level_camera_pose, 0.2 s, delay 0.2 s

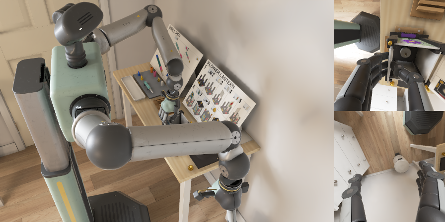R 165 855 491, 0 100 0, -24 0 97, 126, tips 0 -75 145, 23 74 147, 0 74 147, -23 74 147. L 6 1073 1110, -12 99 -7, 89 14 43, 0, tips 0 9 144, 23 -7 146, 0 -7 146, -23 -6 146. Base. Camera 1209, 0 67 74, 100 0 0
R541714373500600500476500597126t500500500i500500500m500500500r500500500 L501768527488599493589514543000t500500500i500500500m500500500r500500500 B500500500

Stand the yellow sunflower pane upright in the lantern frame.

L501773527488599493589513543000t500501500i500499500m500499500r500499500
